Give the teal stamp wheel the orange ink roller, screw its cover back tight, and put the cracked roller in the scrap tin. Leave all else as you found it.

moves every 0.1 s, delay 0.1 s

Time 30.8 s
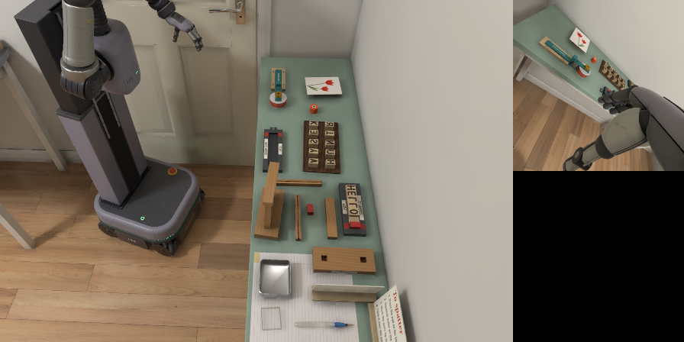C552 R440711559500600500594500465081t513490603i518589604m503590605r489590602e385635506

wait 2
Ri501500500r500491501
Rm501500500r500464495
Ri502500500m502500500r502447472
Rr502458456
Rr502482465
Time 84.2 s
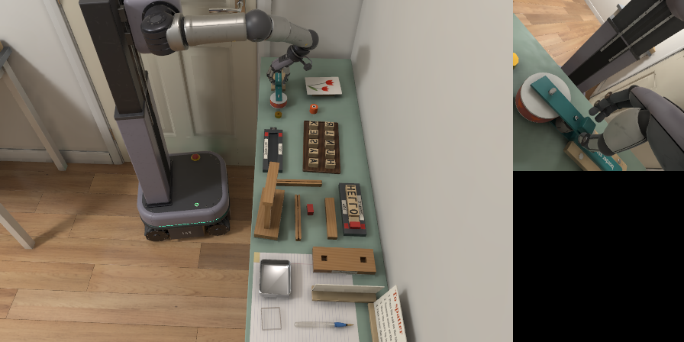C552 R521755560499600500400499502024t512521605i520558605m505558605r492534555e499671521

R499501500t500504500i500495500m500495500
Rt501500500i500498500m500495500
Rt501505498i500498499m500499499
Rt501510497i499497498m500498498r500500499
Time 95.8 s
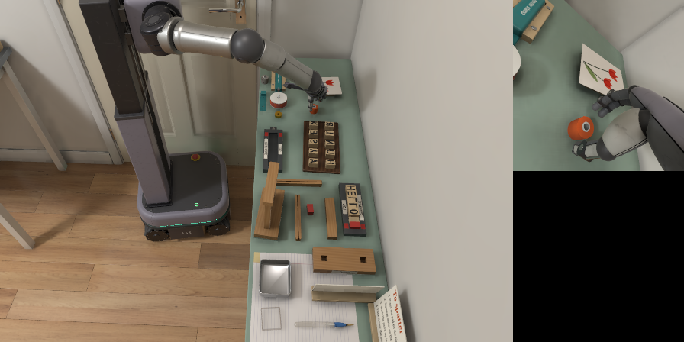C552 R553758532499600500552501586049t513508605i520569605m505570605r492534555e493665488

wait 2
R499503501t500504500i500495500m500495500
R499507501
R499510500t500504500i500495500m500495500
R500509500t500504500i500495500m500495500
R499506500t500504500i500495500m500495500
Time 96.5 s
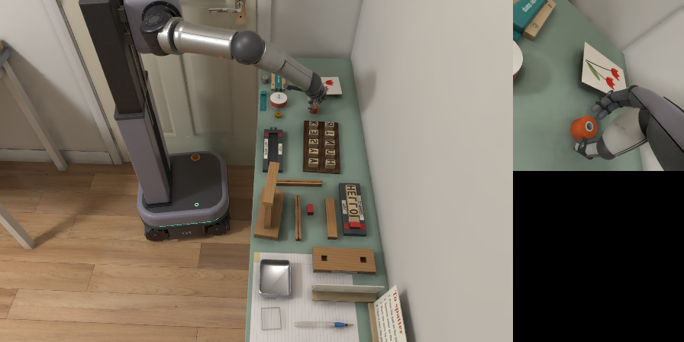C552 R553761532499600500552501586039t513512605i520564605m505564605r492534555e493668489

R499503501t500504500i500495500m500495500
Rt500505500i500495500m500495500
Rt500505500i500495500m500495500
Rt500506500i500494500m500495500
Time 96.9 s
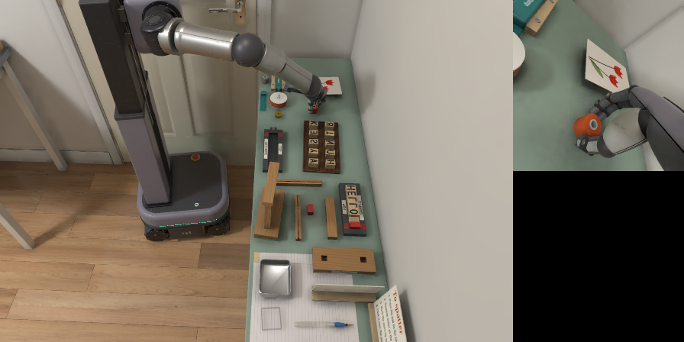C552 R553762532499600500552501586028t513517605i520558605m505558605r492534555e493669489

Rt500501500i500494500m500495500
R499496501t500505499i499498499m500499499
R499491501t501511497i499497498m500497498r500500499
R499481501t501517496i499496498m500495498r500500497
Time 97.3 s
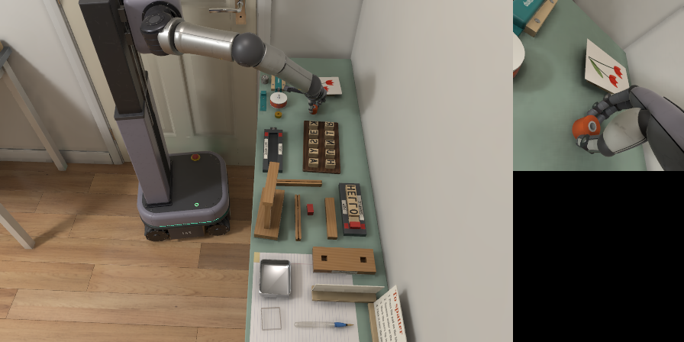C552 R553762532499600500552501586024t513518605i520555605m505555605r492534555e493668489

R499468501t501516496i499493498m500494498e496474500
R494462504500490500500m500493497r500500498e495472500
R484463512500472500500i499492498m500492497r500500498
R474472519500453500500r500500498
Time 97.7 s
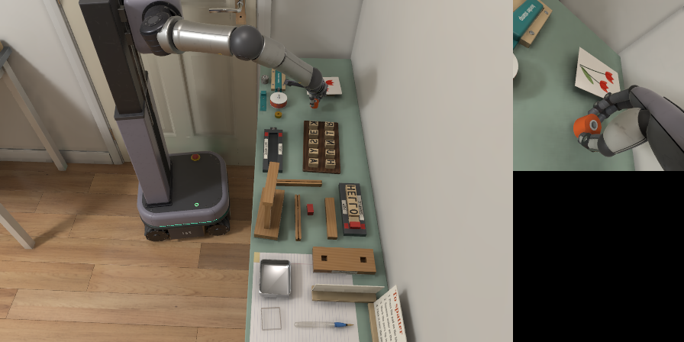C552 R553754533500600500550500587023t513520604i520555605m505556605r492534552e492661488

R467484524500440500500r500500498
R463493526500433500500
R461498527500430501500r500500498
R461499528500430501500
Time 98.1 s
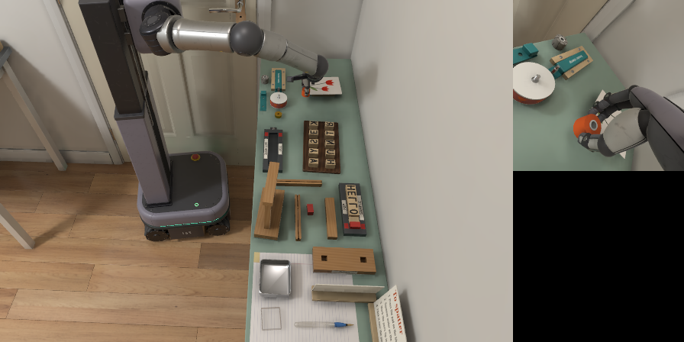C552 R542747541500600499480501598022t513520604i520555605m505556605r492534550e494662493

R461499528500430501500
R462499528501431501500r500501499
R463499526501433501500
R468499522500443501500
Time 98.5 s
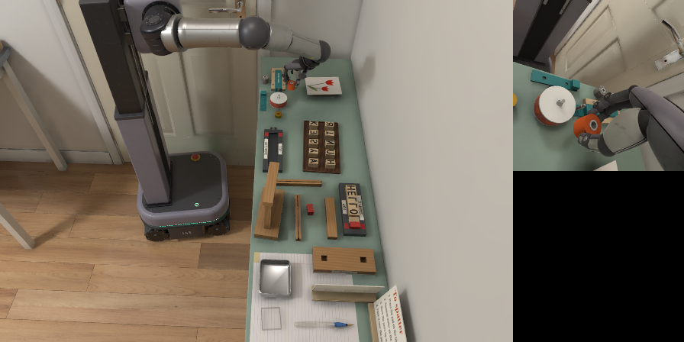C552 R530747549500600500420500560022t513520604i520555605m505556605r492534548e498664504

R475499517500457500500r500501499
R484499510500474500500
R492499505500487500500
hold
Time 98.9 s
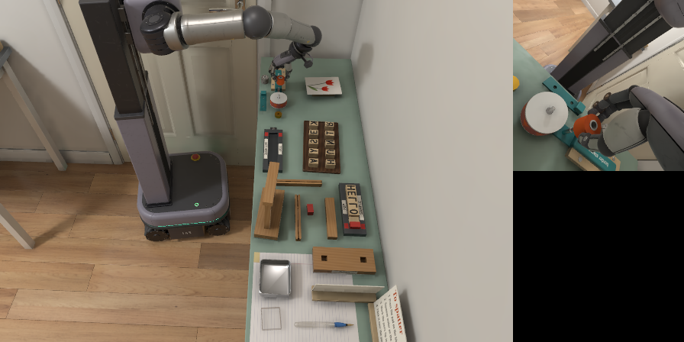C552 R521746555500600500400500506022t513520604i520555605m505556605r492536547e499664515

hold
hold
R499505500
R500510500
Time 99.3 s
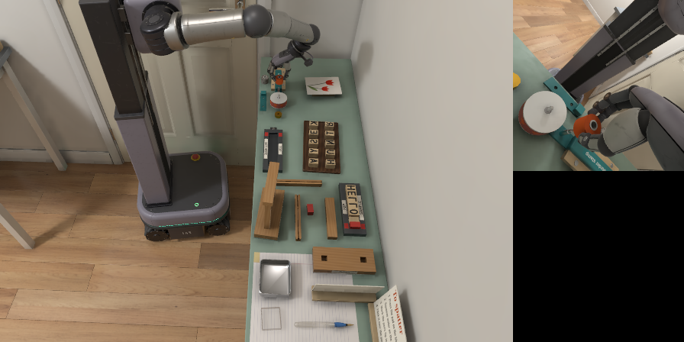C552 R521746555500600500400500504022t513520604i520555605m505556605r492536547e499664516

R500516499
R500518500
R500520500
R499521501
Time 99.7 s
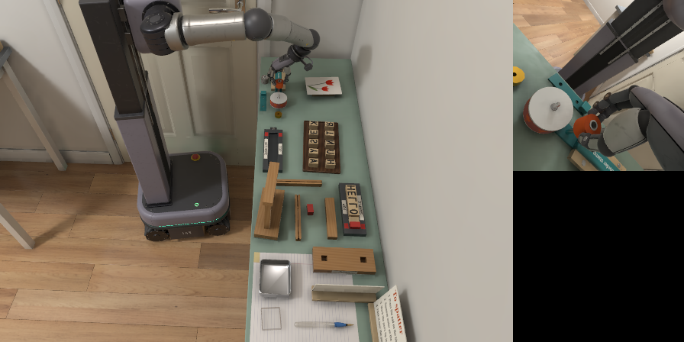C552 R521753555499600500400499504022t513520604i520555605m505556605r492536547e499668517

R499522500
R499521500
R499516500
R500510501
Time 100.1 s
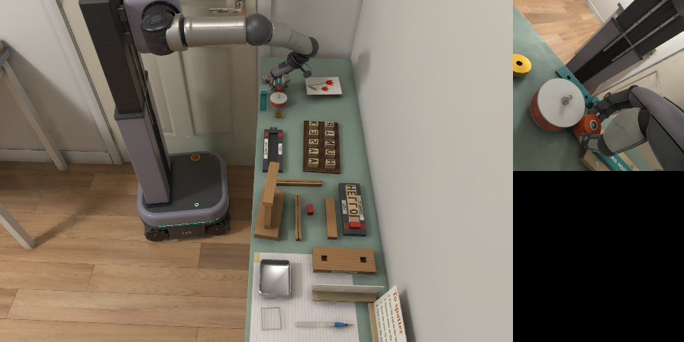C552 R521759555499600500400499504022t513520604i520555605m505556605r492536547e499672518

hold
Rt502515496
hold
hold
Rt501507499i499496499m500496499
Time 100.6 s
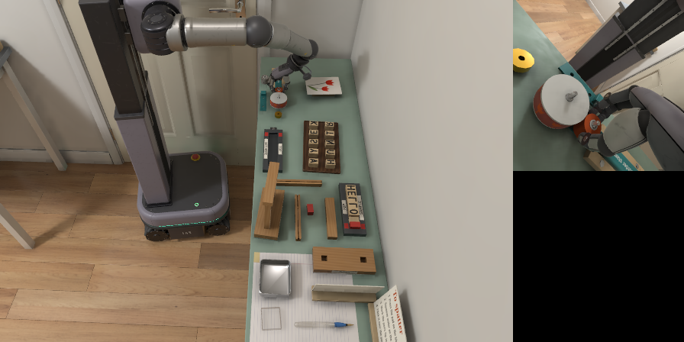C552 R521761555500600500400500504022t513521604i521555605m505556605r492536547e499674519

R499500500500499500500t499500500i500499500m500499500
Rt500498500i500501500m500501500
R499500500500500500500t500497500i500503500m500503500
Rt500497500i500504500m500504500
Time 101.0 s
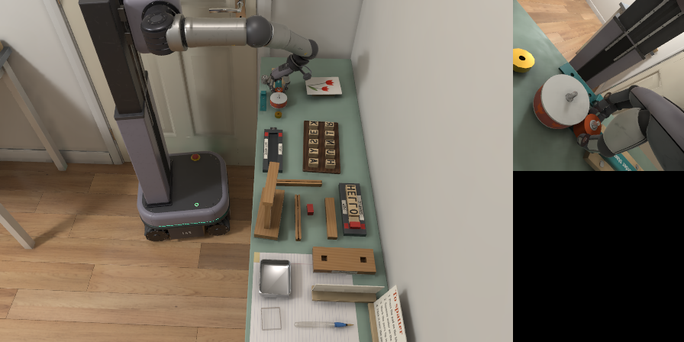C552 R521761555499600500400499503026t513518605i521557605m505557605r492536547e499674519

R499498501t500495500i500507500m500506500r500499502
R499493501t500497500r500499504
R499486501r500499504
R497474501i499501500r500499505
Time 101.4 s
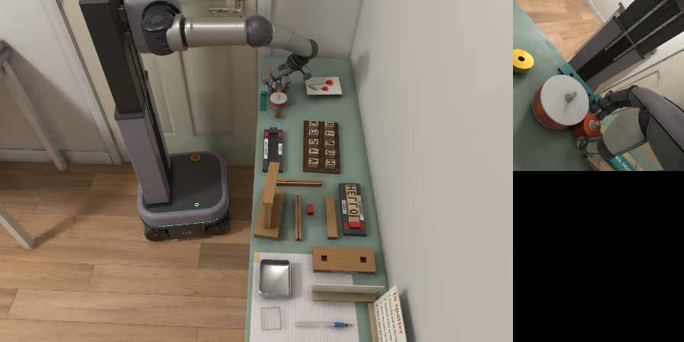C552 R521760555499600500400499504036t513514605i521563605m505563605r492535550e499674519

R491465501r500499504
R472469501
R455484501r500500502
R456507501
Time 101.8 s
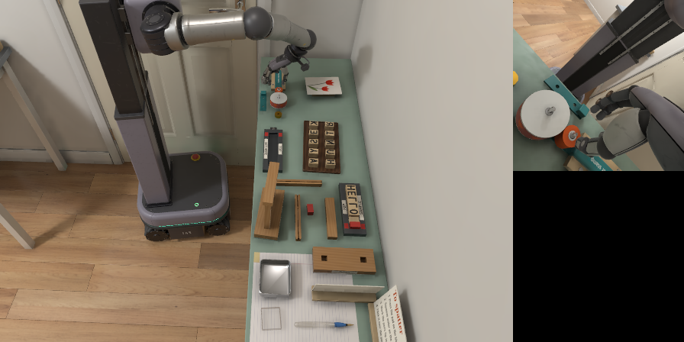C552 R514750555500600500400500504037t513514605i520564605m505564605r492534555e498663514

R470524501
R486528501
R495524501
hold
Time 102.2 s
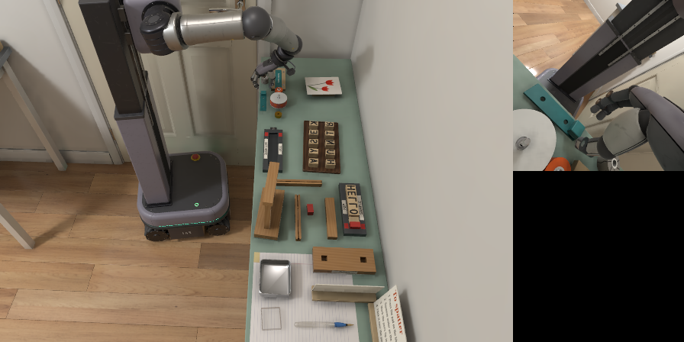C552 R506757555499600500400499504037t513514605i520564605m505564605r492534555e498664513

R499506500
hold
hold
hold
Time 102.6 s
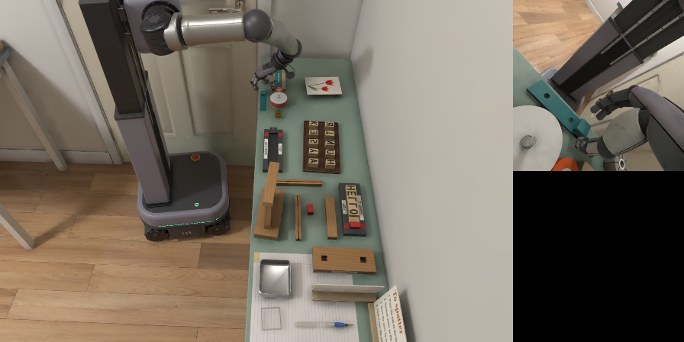C552 R506760555499600500400499504037t513514605i520564605m505564605r492534555e499666514

R500504501t500505500i500496500m500496500
R500508501500499500500i500495500m500495500
R499511501t500505500i500495500m500495500
R499510501t500505500i500495500m500495500
R499507501t500505500i500495500m500495500
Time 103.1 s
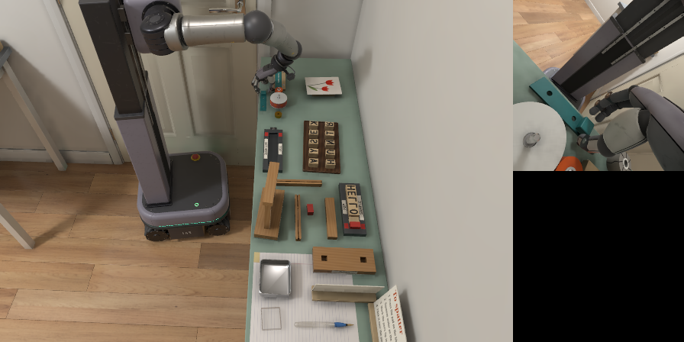C552 R507762555499600500400499503028t513518605i520559605m505559605r492534555e499668515

Rt500505500i500495500m500495500
Rt500505500i500495500m500495500
Rt500505500i500494500m500495500
Rt500503499i500498499m500499499
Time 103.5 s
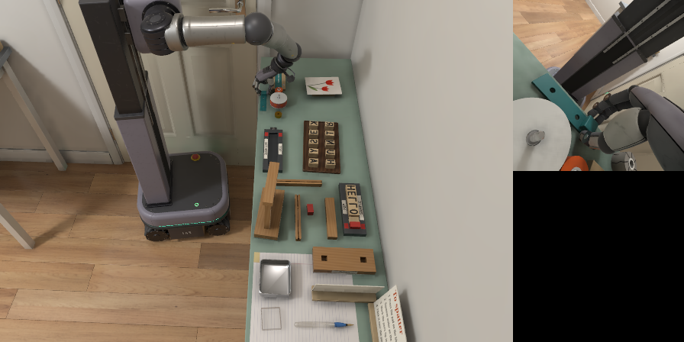C552 R506764555499600500400499503018t513523605i520554606m505554606r492534555e499669515

Rt500508497i499497498m500497498r500500499
Rt501512496i499496498m500496497r500500497
Rt501512497m500495498
Ri499494499r500500498
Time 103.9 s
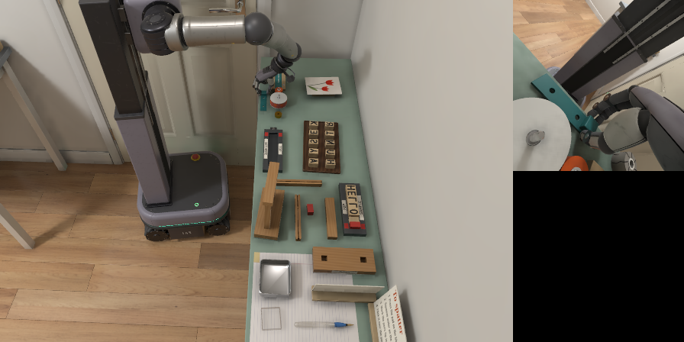C552 R507764555499600500400499503016t513525604i520553605m505553605r492534554e499669515

Rr500500498
R499496500r500500498
R499491500
R500480501r500500498
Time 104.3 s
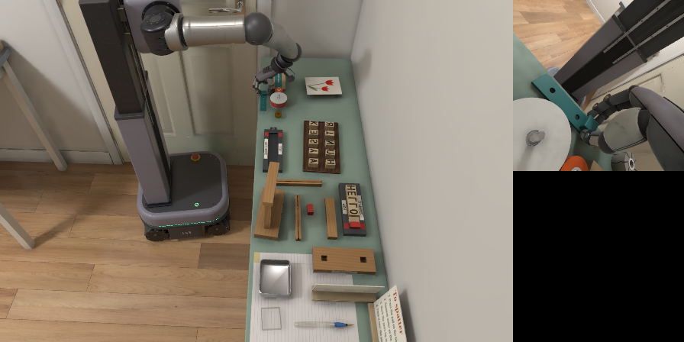C552 R506764555499600500400499503016t513525604i520553606m505553605r492534551e499669515

R500467501
R508460504r500500498
R522463509499501500500
R532473513499501501500
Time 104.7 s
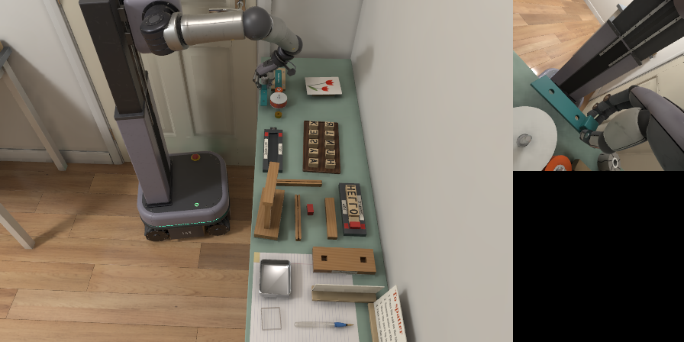C552 R507755556500600500400500503016t513525604i519553606m505553605r492534549e498663513

R533485514r500501499
R524494510
hold
R504500502500500500500r499501499
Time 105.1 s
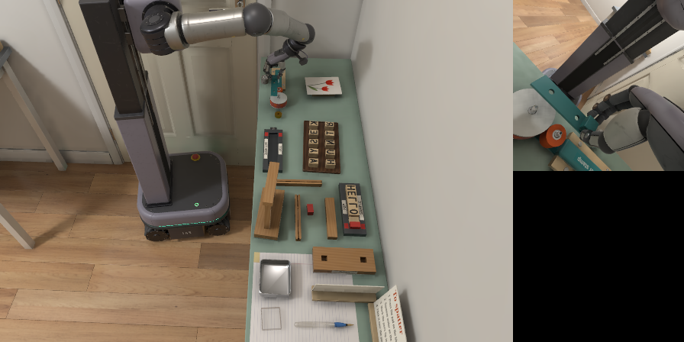C552 R518748560498600499400498504016t513525604i519553606m505553605r492535548e499665519

R500499501
hold
R499499501
hold
R501501500499500500500
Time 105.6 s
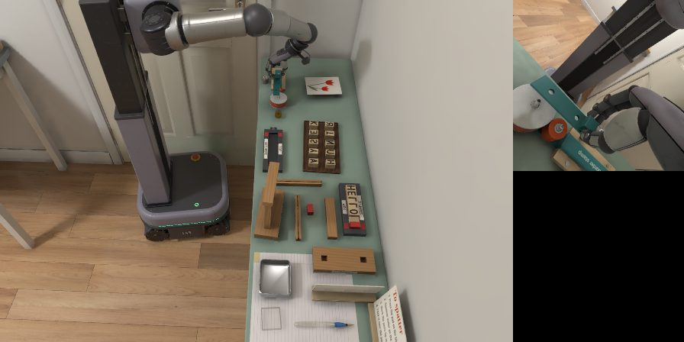C552 R519748560498600500400498504016t513525604i519553606m505553605r491536547e499665519

R503503500498500501500
R505507501497500501500
R506509501497500501500
R504509501
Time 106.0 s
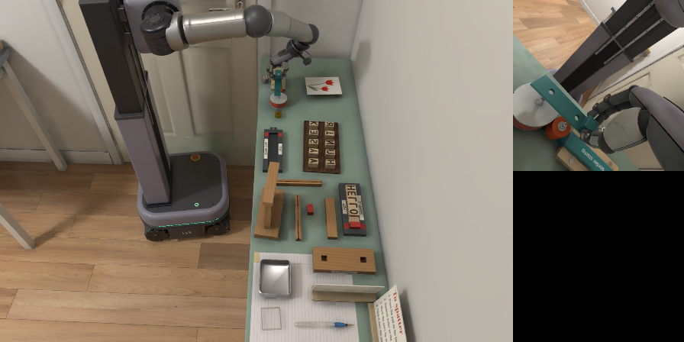C552 R520750560497600497400497504016t513525604i519553606m505553605r491536547e499667521

R502506500
R500503500499499500500
hold
hold
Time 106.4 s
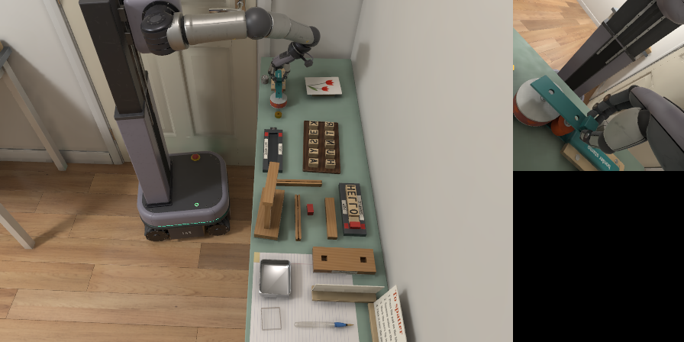C552 R521752560497600496400497504016t513525604i519553606m505553605r491536547e499670523

hold
R498500501
R498500500500501500500
R498501501
R499501501
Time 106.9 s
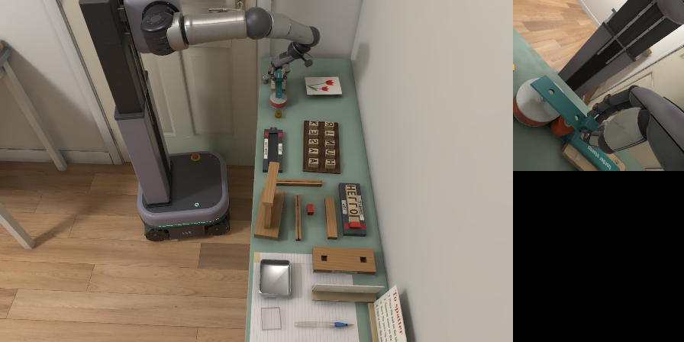C552 R521752560497600496400497504016t513525604i519553606m505553605r491536547e499670523

R499502501
R499502500
R499503499
hold
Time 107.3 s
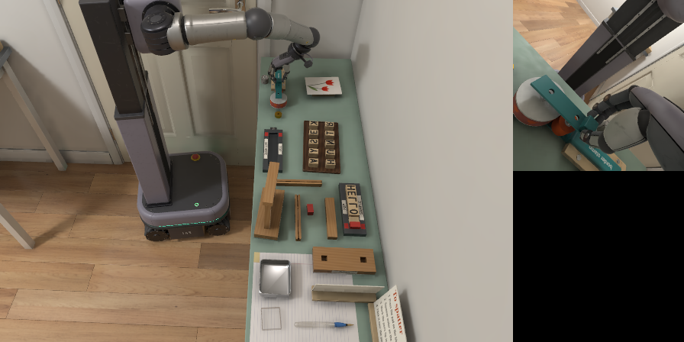C552 R521753560497600496400497504016t513525604i519553606m505553605r491536547e499671524

R499503500
R500502501
R499503502
R499502502
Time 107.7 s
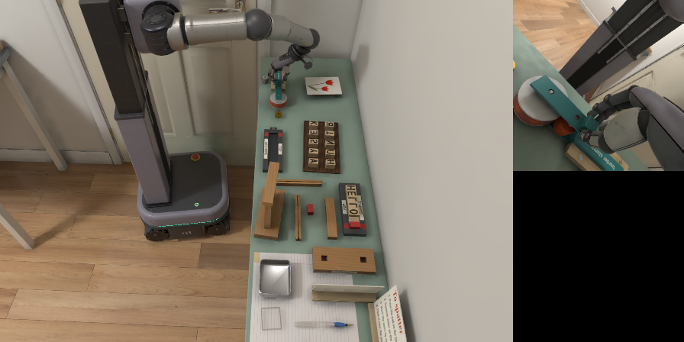C552 R521754560497600496400497504016t513525604i519553606m505553605r491536547e499672524

R499504501
R499504500
R499504500
hold
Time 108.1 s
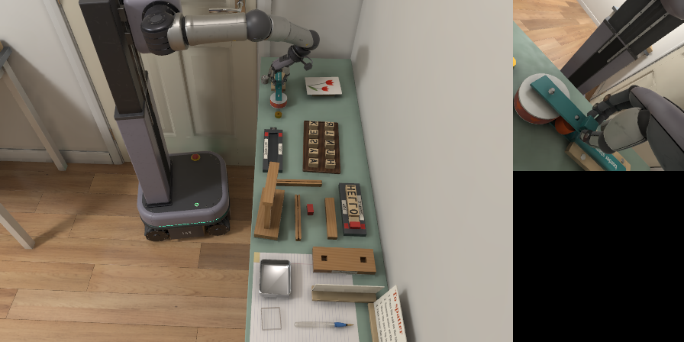C552 R521756560497600496400497504016t513525604i519553606m505553605r491536547e499673524

hold
hold
R499499500500499500500t502508498i500496499m500496499
Rt501503500i500498500m500499500
Rt500499500i500501500m500501500
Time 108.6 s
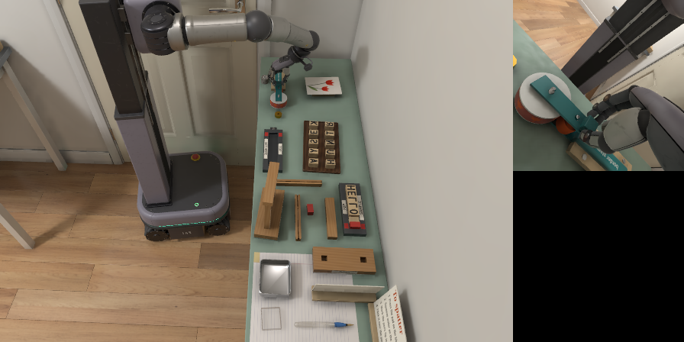C552 R521756560497600496400497504016t513524605i520553606m505553605r491536547e499673524

Rt499498500i499502500m500502500
R499499501t500497500i500503500m500503500
R499498501t500496500i500504500m500504500
R499493501500501500500t500489500i500512500m500511500r500499504
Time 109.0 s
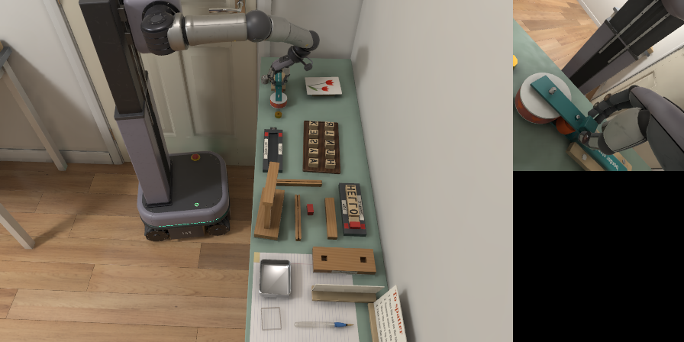C552 R521756560497600496400497503023t513521605i520556606m506557606r491536547e499673524

R499487498500502499500t500489500i500512500m500512500
R499481485501510499500r500499505
R498478468501521498500i500504499r501499504
R497483448501534498500r501499504
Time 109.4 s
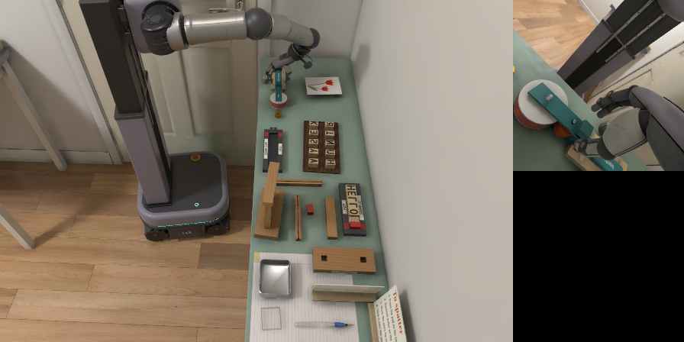C552 R521752558497600496400498509044t512511605i520568606m506568606r491534552e499670522

R496490435501543498500
R496499428502547498500
R495506431502546498500
R496518450501534498500
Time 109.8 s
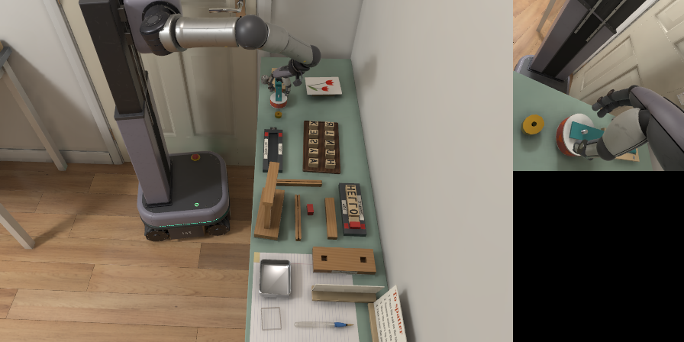C552 R520749533499600499420500560046t513510605i520569605m506569606r492533555e493660491

R497529471500520499500
R498530490500508500500
R500524498
R500513500
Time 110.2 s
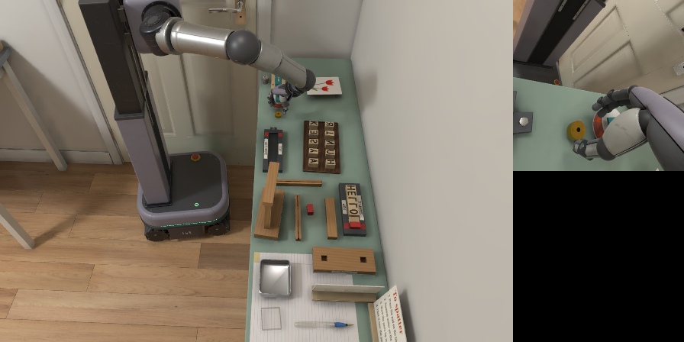C552 R520758526500600500432500574046t513510605i520569605m506569606r492533555e491663484

hold
hold
hold
R499504501t500504500i500496500m500495500
